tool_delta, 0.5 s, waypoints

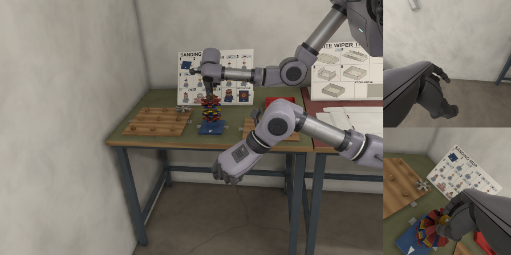R 28 544 1312, 0 100 0, 0 0 100, 27, tips 22 25 124, 22 66 125, 5 69 126, -12 43 56, -28 41 51. L 54 534 694, -6 93 36, 95 -6 32, 36, tips 15 -11 124, 24 -82 126, 5 -43 74, -11 -40 66, -27 -38 59. Base. Camera 1494, -5 47 88, 100 10 0

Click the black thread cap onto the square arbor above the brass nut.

R492502472500500497517t494491500i501510500m500508499r500498509l501497507 L500500500500500500501t500501500i500500500m500499499r500500500l500500500
